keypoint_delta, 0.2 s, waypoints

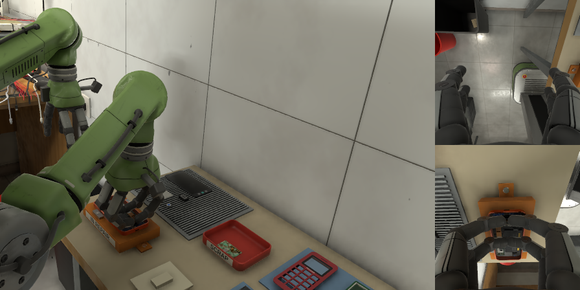R -127 431 598, -8 99 9, -74 0 -67, 2, tips 18 -9 131, 18 9 131, -18 6 129, -18 -6 129. L -322 379 818, 0 100 0, 68 0 -73, 126, tips 18 74 147, 18 -74 147, -18 -74 147, -18 74 147. Base. Camera 1205, 4 40 92, 99 -10 0

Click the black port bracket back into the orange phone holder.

R500502500497500497503500503t500504497i500492495m500495497r500505497 L500500500 B500500500
